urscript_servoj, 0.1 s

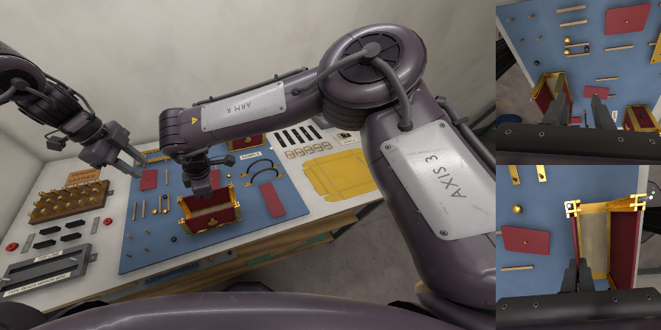R joints 114 -14 -115 83 -61 27 81, 414 135 105, 0 0 -100, -95 -30 0, 3. L joints 129 73 -116 108 -84 29 41, 435 305 215, 3 -34 -94, 100 8 0, 40. Torso joints 742. Base. Head 0 50. Camera 132 4 589, 64 0 -77, 0 -100 0
servoj([1.9967, -0.2483, -2.0097, 1.4413, -1.0673, 0.4769, 1.4171]) # right
rq_move(248) # right
servoj([2.2600, 1.2798, -2.0308, 1.8926, -1.4725, 0.5112, 0.7219]) # left
rq_move(161) # left
set_torso([0.742])
set_base([0.000, 0.000, 0.0000])
set_head([0.0013, 0.8716])

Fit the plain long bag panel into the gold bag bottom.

servoj([1.9951, -0.2450, -2.0094, 1.4433, -1.0649, 0.4752, 1.4174]) # right
rq_move(216) # right
set_base([0.000, 0.000, -0.0002])
